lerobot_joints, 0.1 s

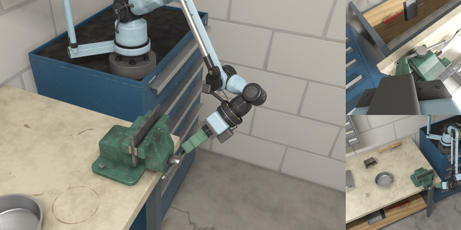R joints -21 62 140 -41 113 -22, 417 24 47, -14 -71 -69, 61 -61 50, 0. Camera 981 -264 639, -73 31 -61, 37 93 3
{"j1.pos": -21.5, "j2.pos": 62.1, "j3.pos": 140.3, "j4.pos": -41.4, "j5.pos": 113.1, "j6.pos": -22.0, "grip.pos": 0}

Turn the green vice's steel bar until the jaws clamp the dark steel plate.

{"j1.pos": -21.6, "j2.pos": 62.9, "j3.pos": 140.9, "j4.pos": -41.1, "j5.pos": 113.3, "j6.pos": -21.9, "grip.pos": 0}
